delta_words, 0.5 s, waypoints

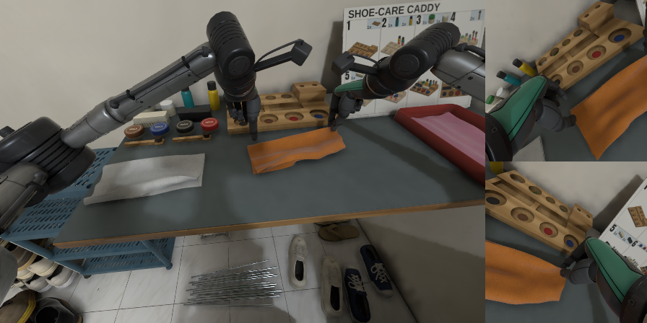R 221 267 411, -11 99 4, -1 -4 100, 0, tips 12 41 125, 16 54 126, 7 45 62, -10 43 56, -22 41 51. L 13 252 382, 10 99 -6, 2 -6 -100, 20, tips 15 -22 125, 15 -71 126, 7 -44 74, -10 -40 66, -22 -39 59. Base. Head 14 30. Camera 315, -4 68 73, 100 6 0

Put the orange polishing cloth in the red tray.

Rt504520492i504478491m500499501r500500500l501499501 L right 7 down 51 away 2 ccw 1 open 1t500501500i500500500m500500500r500500500l500500499
